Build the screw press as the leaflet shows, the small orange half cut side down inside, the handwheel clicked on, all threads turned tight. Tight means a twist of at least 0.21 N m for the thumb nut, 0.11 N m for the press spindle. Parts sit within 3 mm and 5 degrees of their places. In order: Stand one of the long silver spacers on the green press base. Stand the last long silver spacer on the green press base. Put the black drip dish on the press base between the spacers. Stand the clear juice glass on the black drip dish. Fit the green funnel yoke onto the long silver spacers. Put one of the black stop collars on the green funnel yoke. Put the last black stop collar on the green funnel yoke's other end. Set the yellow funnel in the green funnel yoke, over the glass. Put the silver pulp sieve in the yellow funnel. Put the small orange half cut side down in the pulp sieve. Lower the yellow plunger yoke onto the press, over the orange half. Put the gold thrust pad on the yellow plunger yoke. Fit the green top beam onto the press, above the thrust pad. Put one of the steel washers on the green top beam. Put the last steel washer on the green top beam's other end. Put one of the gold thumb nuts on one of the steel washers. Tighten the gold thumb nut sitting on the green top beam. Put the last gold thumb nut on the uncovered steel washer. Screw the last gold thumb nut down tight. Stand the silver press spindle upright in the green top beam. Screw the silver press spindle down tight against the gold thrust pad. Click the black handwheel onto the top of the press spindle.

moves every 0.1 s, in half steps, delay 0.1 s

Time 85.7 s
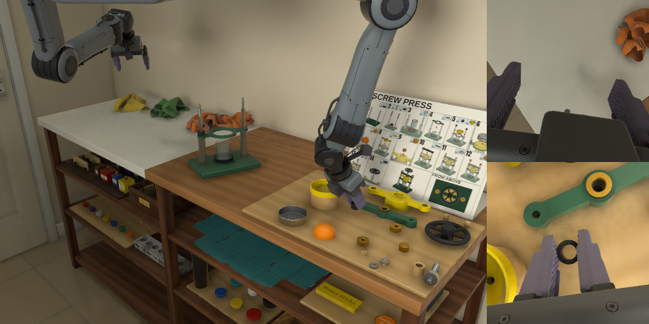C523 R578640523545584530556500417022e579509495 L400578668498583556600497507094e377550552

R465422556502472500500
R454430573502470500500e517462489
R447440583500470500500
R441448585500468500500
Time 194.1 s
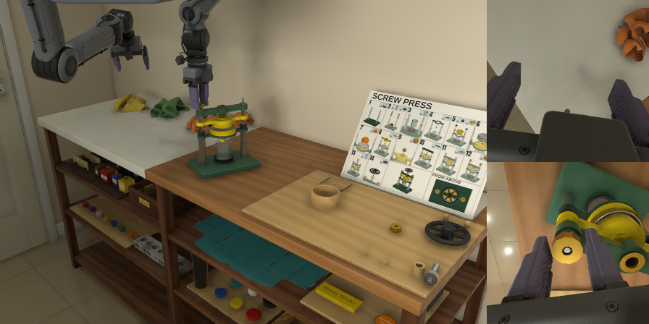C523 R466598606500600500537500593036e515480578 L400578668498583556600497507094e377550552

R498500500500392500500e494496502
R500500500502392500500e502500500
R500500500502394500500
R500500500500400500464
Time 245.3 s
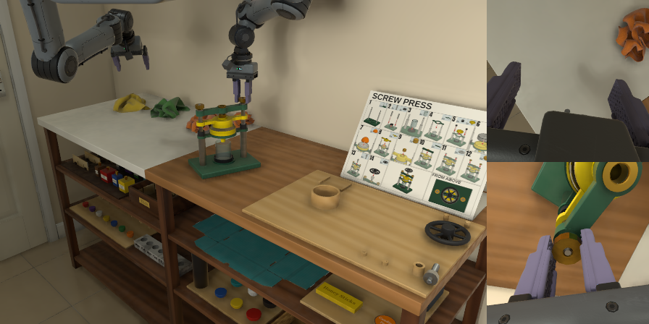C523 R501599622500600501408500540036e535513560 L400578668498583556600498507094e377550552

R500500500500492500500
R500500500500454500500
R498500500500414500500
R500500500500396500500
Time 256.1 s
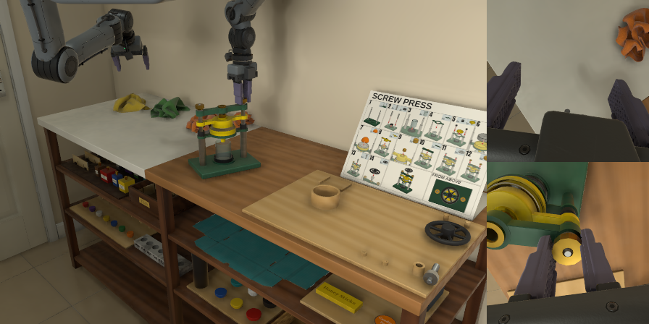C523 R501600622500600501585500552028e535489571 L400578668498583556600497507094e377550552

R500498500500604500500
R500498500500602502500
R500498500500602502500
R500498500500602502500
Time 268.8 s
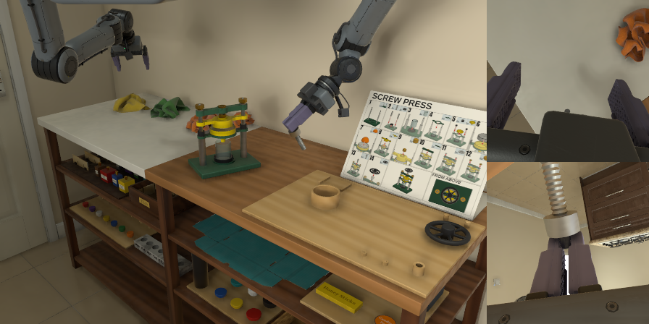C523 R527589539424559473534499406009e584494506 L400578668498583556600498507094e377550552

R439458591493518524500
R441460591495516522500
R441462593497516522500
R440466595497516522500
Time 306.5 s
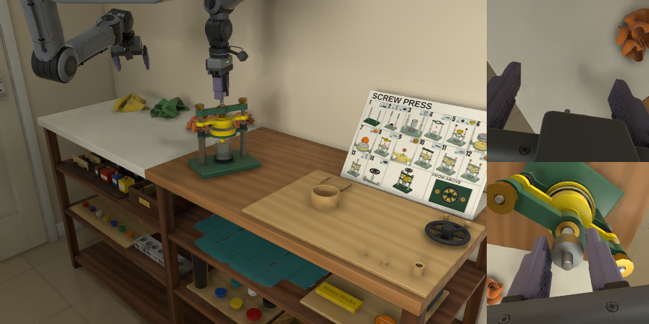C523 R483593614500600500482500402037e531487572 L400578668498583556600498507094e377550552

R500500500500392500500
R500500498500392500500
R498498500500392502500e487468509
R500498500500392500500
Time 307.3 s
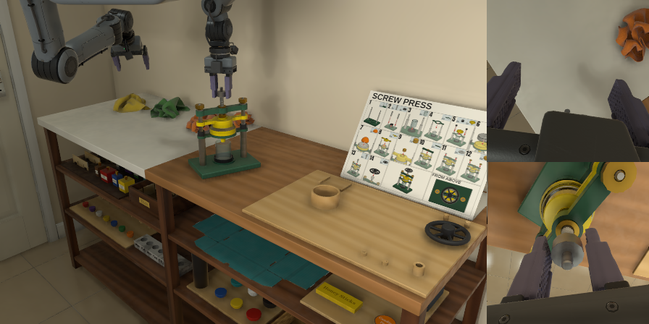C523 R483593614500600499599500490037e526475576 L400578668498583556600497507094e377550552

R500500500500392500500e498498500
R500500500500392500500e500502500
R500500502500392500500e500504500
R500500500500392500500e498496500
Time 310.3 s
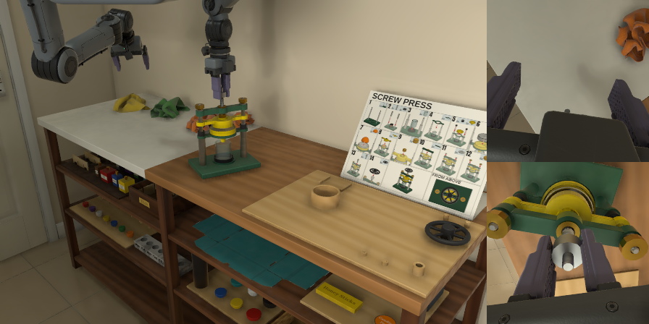C523 R483593614500600500582500557029e531487573 L400578668498583556600497507094e377550552

R500500498500604500500
R500500498500604500500
R500502498500604500500
R500502498500606500500
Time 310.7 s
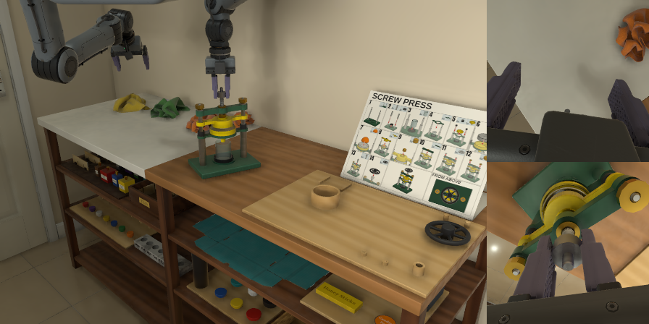C523 R484593614500600500598500480029e533493570 L400578668498583556600497507094e377550552

R500502498500606500500e502520492
R498502498500604500500
R498502498500604500500e498510498
R498502498500606500500
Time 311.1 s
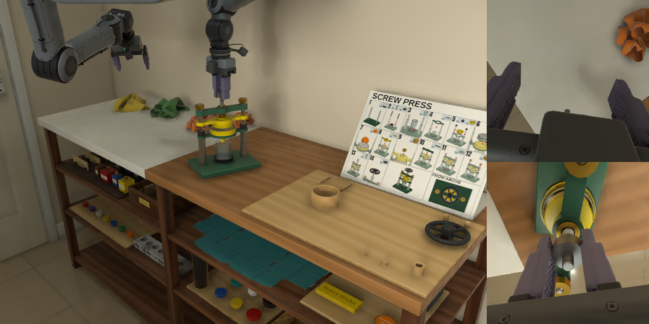C523 R484593614500600500554500416029e534497569 L400578668498583556600497507094e377550552

R498502498498604500500e498502500
R498502500498604500500e496498502
R498502500500606500500e498498502
R498502500500606500500e498504500
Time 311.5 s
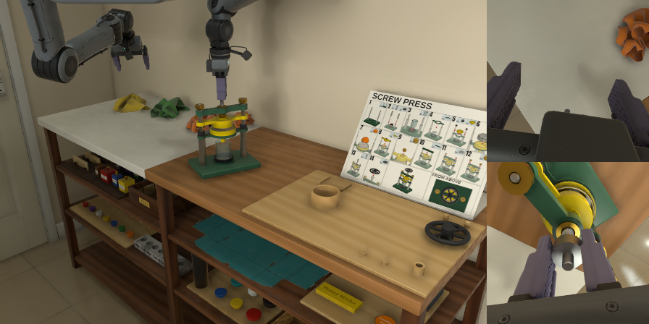C523 R484593614500600500477500403029e534498568 L400578668498583556600497507094e377550552

R498502500498606500500e496502500
R498502500498606500500e496498502
R498502500500598500500e498500502
R498502502500562500500
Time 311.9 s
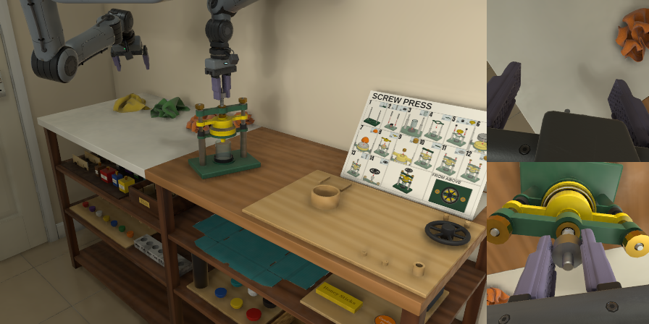C523 R484594614500600500414500448029e534498568 L400578668498583556600497507094e377550552

hold
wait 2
R500504498500502500510
R500506498
hold
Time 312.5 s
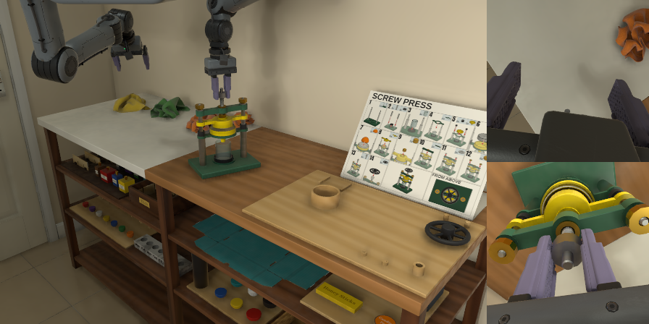C523 R483594614500600500407500464029e534498568 L400578668498583556600497507094e377550552

hold
hold
hold
hold
hold
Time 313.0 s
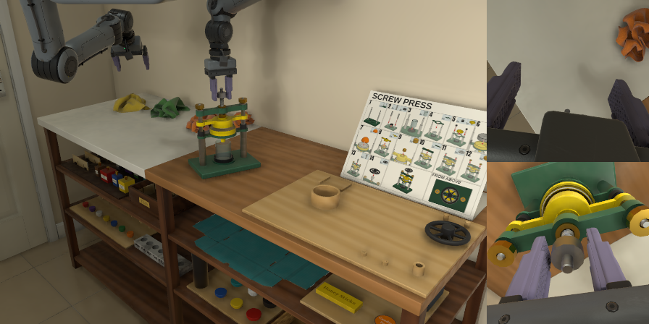C523 R483594614500600500406500465039e533499568 L400578668498583556600497507094e377550552

R500488502
R500476502e504478506
R500462502e507460510
R504454498e511452511
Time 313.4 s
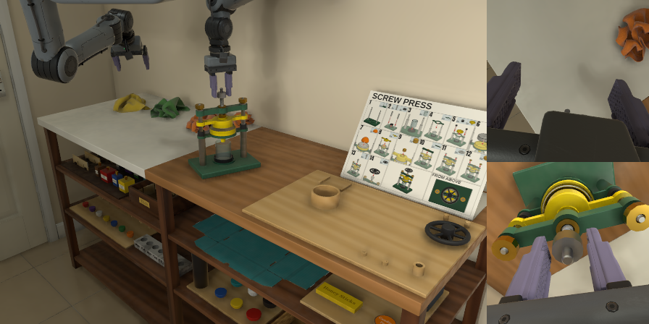C523 R483589614500600500406500465039e534494569 L400578668498583556600497507094e377550552

R519454485e530452500
R538458468e551448489
R559474449e570454474
R576490436498502500509e581478457
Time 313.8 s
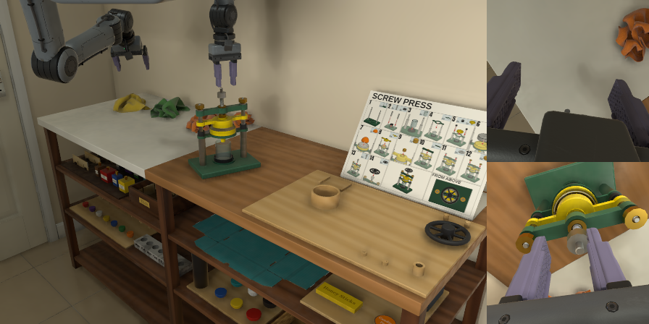C523 R491581608500600501406500465039e545483567 L400578668498583556600497507094e377550552

R580504430e583494445
R582510433e580498438
R582514433e576496434
R580516432500502500500
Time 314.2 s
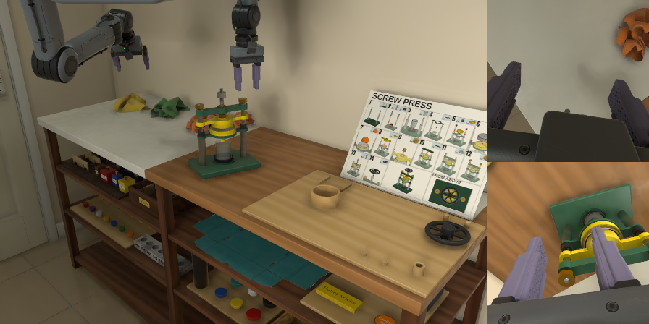C523 R509582593500600500406500466048e563482554 L400578668498583556600497507094e377550552

R578520432
R580522432
R580524432
R578524432500502500500
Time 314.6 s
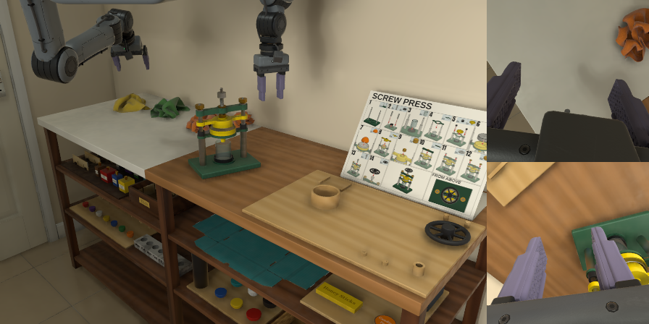C523 R527587578500600500406500466048e576483536 L400578668498583556600497507094e377550552

R580524432e545492410
R578524430e537488414
R578526432500502500500
R578528432
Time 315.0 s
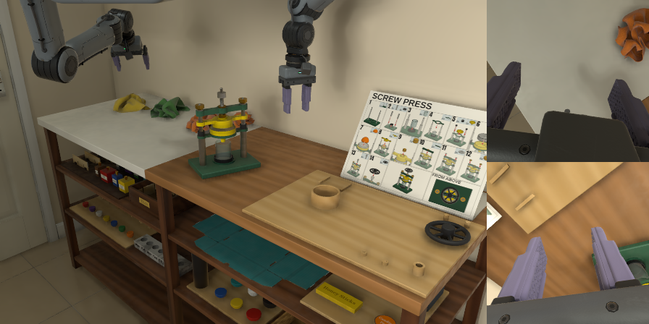C523 R544593563500600500405500468048e585481517 L400578668498583556600497507094e377550552

R578528430
R576526432500502500500
R574530430
R572532430
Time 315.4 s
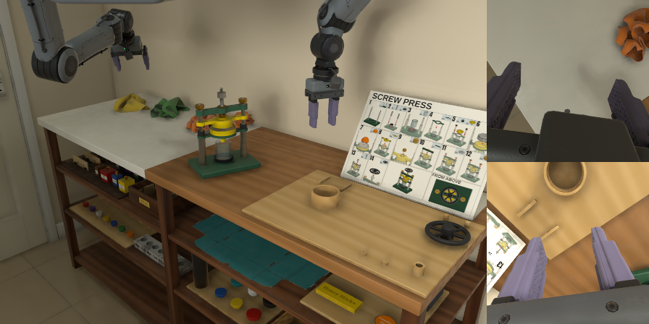C523 R561599547500600500405500469048e588480498 L400578668498583556600497507094e377550552

R572534430
R574536432500502500500
R574538432
R576538434500502500500
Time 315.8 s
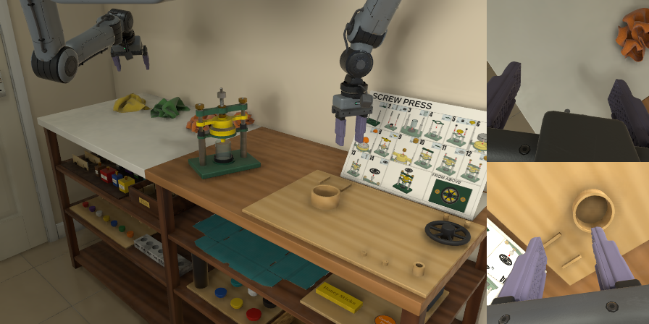C523 R577607532500600499405500469048e588479487 L400578668498583556600497507094e377550552

R578536438
R580534440
R580534438500502500500
R582534439
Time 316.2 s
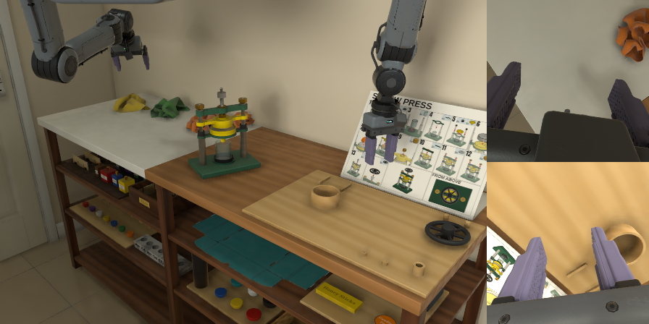C523 R595615519499600499404499470048e587480483 L400578668498583556600497507094e377550552

R582534441
R580534440500502498500
R580534440
R579532442
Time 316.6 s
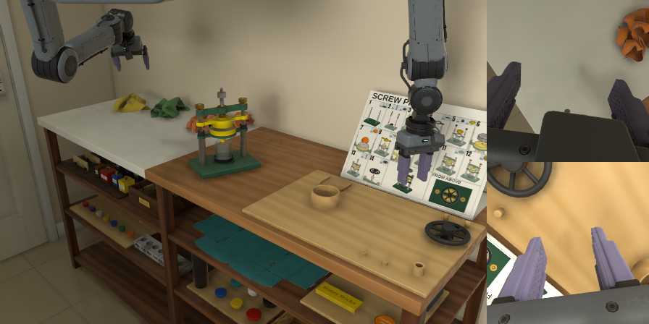C523 R613623505500600499404500471048e587484486 L400578668498583556600498507094e377550552

R577532446
R569530448
R552524461
R533518476
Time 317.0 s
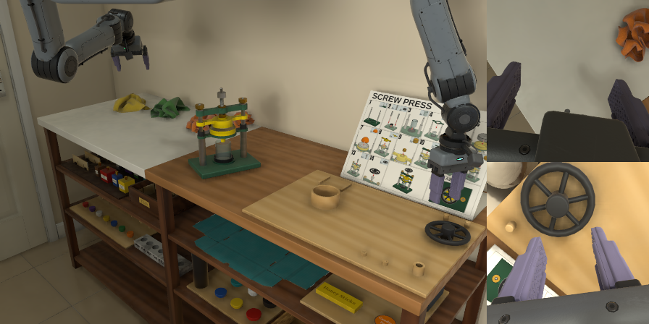C523 R628629494500600499404499471048e585495490 L400578668498583556600498507094e377550552

R517510489
R504502496500502500500
hold
hold
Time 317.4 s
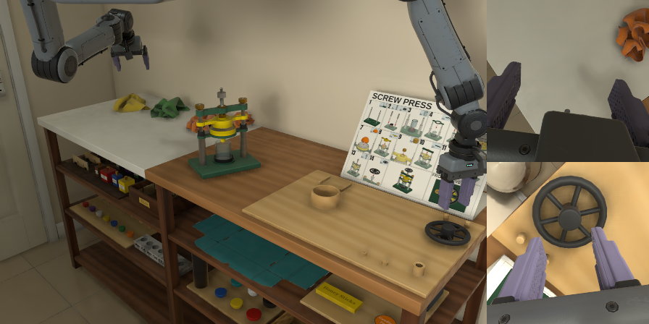C523 R630630493500600500404499472048e584498491 L400578668498583556600497507094e377550552

R500502500
R500510500e500512494 L500510500e500510500
R500526500e500526494 L500528500e500528500
R500540498e500538498 L500540500e500540500
R500542500e500540498 L500540500e500542500
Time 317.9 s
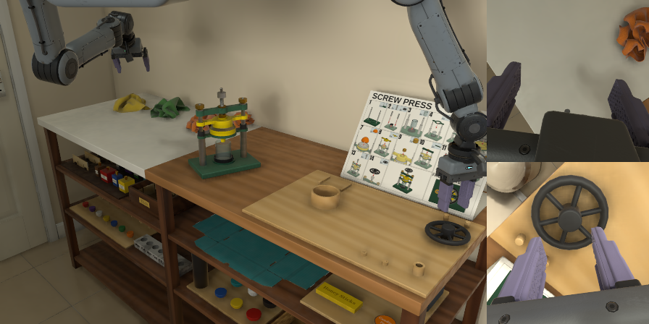C523 R630635493500600500404499472048e584503490 L400582668498583556600498507094e377555552

R500534500e500532498 L500532500e500536500
R500518500 L500518500e500520500
hold
hold
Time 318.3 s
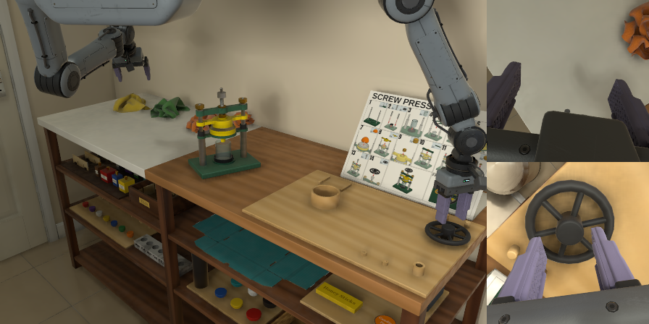C523 R630640493500600499404500472048e584508490 L400588668498583556600497507094e377560552

hold
hold
R498516496
R496530494502500498500
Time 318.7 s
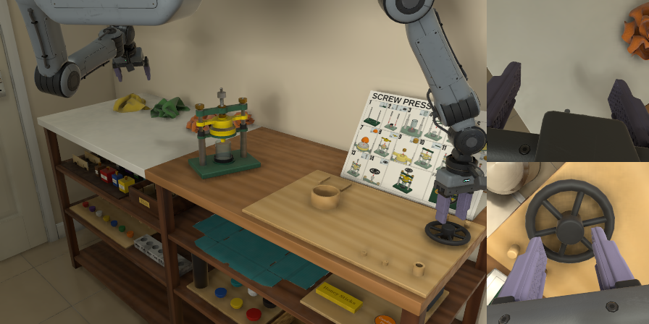C523 R630641493500600500404500472048e583509491 L400588668498583556600497507094e377560552

R494536496
R498532498
R500520500
hold
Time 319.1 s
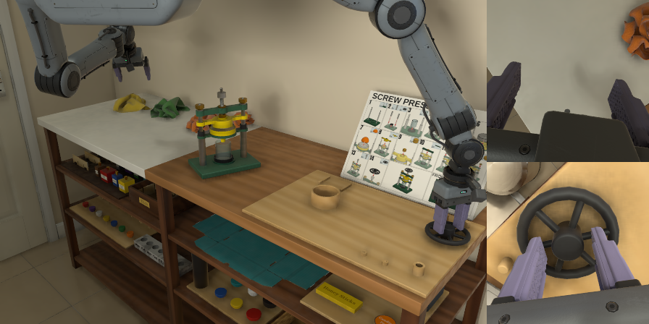C523 R629648492500600500404500472048e580517492 L400588668498583556600498507094e377560552

hold
R500500500500500500460
R500500500500500500460
R500500500500500500460
hold
